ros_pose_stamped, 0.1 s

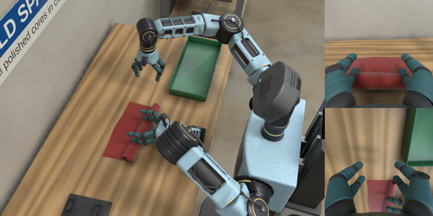R 539 -270 91, 0 -1 -100, -100 -1 0, 67, tips 18 -42 131, 19 42 131, -19 42 131, -19 -41 131. L 499 -40 51, 98 -4 -19, -5 -100 -2, 96, tips 19 56 131, 19 -56 131, -19 -56 131, -19 56 131. Base. Camera 171 681 1156, 19 -59 -79, -95 -31 0
right_pose: {position: {x: 0.5391, y: -0.2701, z: 0.0908}, orientation: {x: 0.709, y: -0.705, z: 0.002, w: 0.002}}
right_gripper: {position: 0.0673}
right_thumb: {thumb_x: 0.0184, thumb_y: -0.0418, thumb_z: 0.1311}
right_index: {index_x: 0.0186, index_y: 0.0416, index_z: 0.1312}
right_middle: {middle_x: -0.0186, middle_y: 0.0416, middle_z: 0.1311}
right_ring: {ring_x: -0.0186, ring_y: -0.0414, ring_z: 0.1311}
left_pose: {position: {x: 0.4991, y: -0.0403, z: 0.0513}, orientation: {x: 0.772, y: -0.024, z: 0.635, w: 0.007}}
left_gripper: {position: 0.0960}
left_thumb: {thumb_x: 0.0186, thumb_y: 0.0562, thumb_z: 0.1309}
left_index: {index_x: 0.0186, index_y: -0.0560, index_z: 0.1311}
left_middle: {middle_x: -0.0186, middle_y: -0.0561, middle_z: 0.1312}
left_ring: {ring_x: -0.0186, ring_y: 0.0559, ring_z: 0.1308}
base: {forward: 0.0000, left: 0.0000, turn_left: 0.000}

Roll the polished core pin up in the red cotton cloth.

right_pose: {position: {x: 0.5387, y: -0.2702, z: 0.0909}, orientation: {x: 0.709, y: -0.705, z: 0.002, w: 0.002}}
right_gripper: {position: 0.0675}
right_thumb: {thumb_x: 0.0184, thumb_y: -0.0421, thumb_z: 0.1311}
right_index: {index_x: 0.0186, index_y: 0.0416, index_z: 0.1311}
right_middle: {middle_x: -0.0186, middle_y: 0.0418, middle_z: 0.1309}
right_ring: {ring_x: -0.0186, ring_y: -0.0422, ring_z: 0.1310}
left_pose: {position: {x: 0.5124, y: -0.0405, z: 0.0425}, orientation: {x: 0.773, y: -0.021, z: 0.635, w: 0.005}}
left_gripper: {position: 0.0963}
left_thumb: {thumb_x: 0.0186, thumb_y: 0.0562, thumb_z: 0.1314}
left_index: {index_x: 0.0186, index_y: -0.0563, index_z: 0.1311}
left_middle: {middle_x: -0.0186, middle_y: -0.0559, middle_z: 0.1313}
left_ring: {ring_x: -0.0186, ring_y: 0.0557, ring_z: 0.1314}
base: {forward: -0.0002, left: -0.0001, turn_left: 0.000}
